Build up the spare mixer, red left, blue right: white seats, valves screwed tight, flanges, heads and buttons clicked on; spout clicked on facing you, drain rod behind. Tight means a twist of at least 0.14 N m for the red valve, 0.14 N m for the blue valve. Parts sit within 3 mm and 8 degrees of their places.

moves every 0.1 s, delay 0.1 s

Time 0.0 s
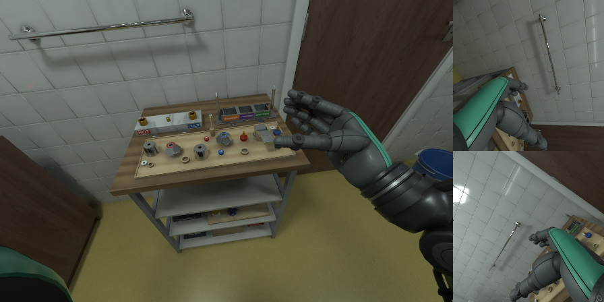C544 R522541307408484536536497593096t515488623i521606624m504606625r487607622l472604602e574605205 L400526299573483566555458428096t515512623i521394624m504394625r487393622l472396602e413598223 E518532

hold
R500497499e504496500 L500497499
R500490499e510487499 L500490498e500490495
R499481498501500500500e514476498 L499482498501500500500e500482492
R499475498e513470499 L499477498e498476492
R500472499e511470502 L500473499e494474493
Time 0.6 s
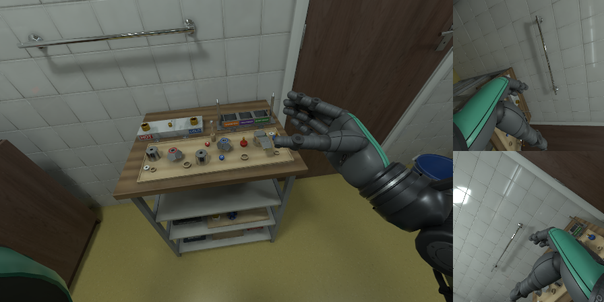C542 R523541310408484536537496593096t515488623i521606624m504606625r487607622l472604602e580604208 L401527302574482565555459427096t515512623i521394624m504394625r487393622l472396602e413599224 E518532

R500476500e508472500 L500476500e495476494
R500480501e506474498 L500479501e498478495
R500482501e505474497 L500481501e500479496
R500481500e505474497 L501481500e500479496
R500481500e505474497 L500481500e499479496
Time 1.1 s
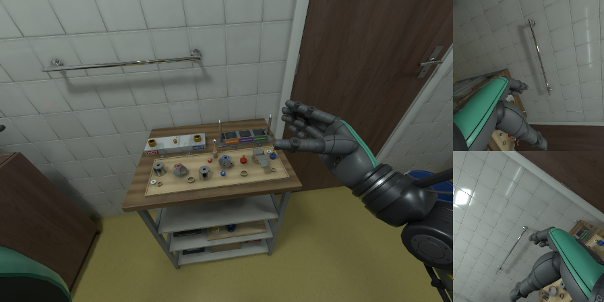C540 R525542316408484536537496593096t515488623i521606624m504606625r487607622l472604602e585604213 L403528307574482565554459427096t515512623i521394624m504394625r487393622l472396602e412601227 E518532

R501482500e505474497 L500481501e498479496
R501484501e505475496 L501483501499500500500e500480496
R501491502499500500500e505476494 L501489501e505484495
Re505486496 L500496501e505492496
L500500501
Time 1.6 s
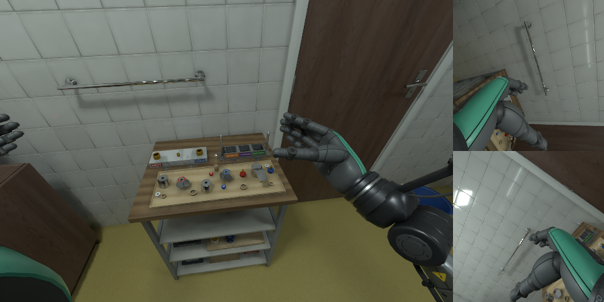C537 R527547321408484536537497593096t515488623i521606624m504606625r487607622l472604602e590602215 L405533313574483565554459427096t515512623i521394624m504394625r487393622l472396602e415602230 E518532

hold
hold
L500499500
B501501501
B503508508
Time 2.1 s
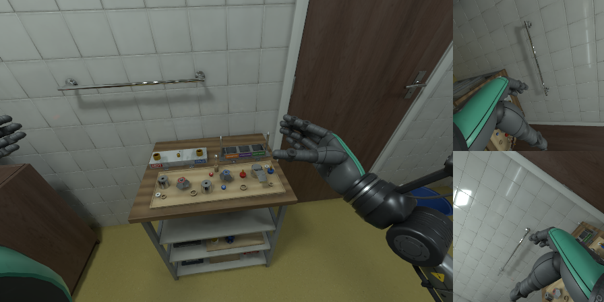C537 R527547321408484536537497593096t515488623i521606624m504606625r487607622l472604602e590602215 L405532313574483565554458427096t515512623i521394624m504394625r487393622l472396602e415602230 E518532

B507519519
B512531530
B516541540
B519550548
B520556554
